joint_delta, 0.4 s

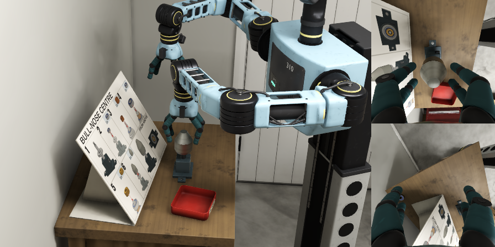R joints 77 96 -70 128 -84 95 82, 342 -377 200, 0 0 -100, -65 76 0, 112, tips 19 -66 131, 19 66 131, -19 66 131, -19 -66 131. L joints 90 -5 -95 84 -90 85 -118, 379 -119 131, 0 0 -100, -90 44 0, 63, tips 19 40 131, 19 -40 131, -19 -40 131, -19 40 131. Torso joints 752. Base. Camera 895 1344 1108, -29 -81 -52, -95 33 2

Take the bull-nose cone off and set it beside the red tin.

Rt500500500i500500500m500500500r500500500 L478498477497480475501499t500500500i500500500m500500500r500500500 B500500500
